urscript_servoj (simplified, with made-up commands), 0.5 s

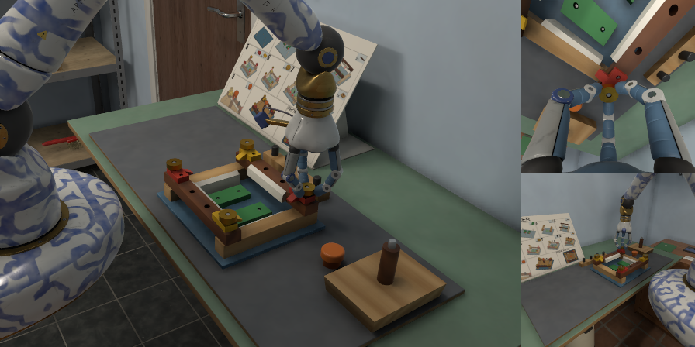R joints 10 35 -5 100 6 46 -26, 529 -108 98, 1 2 -100, 99 14 2, 23, tips 0 -18 146, 18 10 146, -17 11 146. Torso joints 580. Base. Camera 1 -744 609, 48 71 -51, 84 -54 3
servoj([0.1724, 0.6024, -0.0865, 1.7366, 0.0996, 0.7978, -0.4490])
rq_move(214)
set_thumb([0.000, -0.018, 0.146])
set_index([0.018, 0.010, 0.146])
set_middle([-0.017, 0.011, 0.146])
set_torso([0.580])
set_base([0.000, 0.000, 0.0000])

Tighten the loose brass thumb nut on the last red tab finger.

servoj([-0.0149, 0.6266, -0.3422, 1.7345, 0.3048, 0.8252, 0.4814])
rq_move(241)
set_thumb([0.000, -0.003, 0.139])
set_index([-0.003, -0.001, 0.135])
set_middle([0.003, -0.003, 0.134])
